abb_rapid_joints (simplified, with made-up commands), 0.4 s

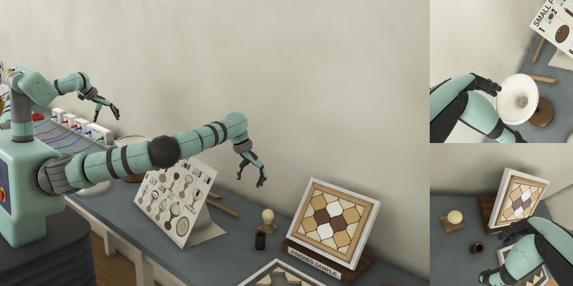R joints 100 77 -93 63 -121 96 -146, 571 -496 250, -15 20 -97, 54 -80 -25, 56, tips 13 5 104, 18 74 106, 4 74 105. L joints 75 88 -42 111 120 -85 45, 481 280 317, 1 0 -100, -91 42 -1, 81, tips 13 11 103, 18 -89 104, 3 -90 105. Torso joints 273. Base. Camera -376 -1302 845, 65 67 -35, 72 -70 0
T_ROB_R: MoveAbsJ [100.4,76.9,-93.4,63.0,-120.5,96.1,-146.4], v10, fine, tool0;
T_ROB_R: g_MoveTo 55.9;
T_ROB_R: Set_thumb [12.9,5.1,104.3];
T_ROB_R: Set_index [18.2,73.5,105.6];
T_ROB_R: Set_middle [3.5,73.8,105.3];
T_ROB_L: MoveAbsJ [74.6,88.1,-42.3,110.8,119.5,-85.1,44.7], v10, fine, tool0;
T_ROB_L: g_MoveTo 80.6;
T_ROB_L: Set_thumb [12.7,10.8,103.2];
T_ROB_L: Set_index [18.2,-89.0,104.3];
T_ROB_L: Set_middle [3.5,-89.6,105.5];
Set_torso [272.6];
Set_base [0.0,0.0,0.0];

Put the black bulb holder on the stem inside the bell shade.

T_ROB_R: MoveAbsJ [84.7,80.5,-90.0,72.0,-123.0,69.0,-135.9], v300, fine, tool0;
T_ROB_R: g_MoveTo 56.1;
T_ROB_R: Set_thumb [12.9,4.9,104.2];
T_ROB_R: Set_index [18.1,73.7,105.6];
T_ROB_R: Set_middle [3.6,73.9,105.4];
T_ROB_L: Set_thumb [12.9,10.8,103.3];
T_ROB_L: Set_index [18.2,-89.1,104.6];
T_ROB_L: Set_middle [3.6,-89.2,105.4];
Set_base [0.0,0.1,0.0];
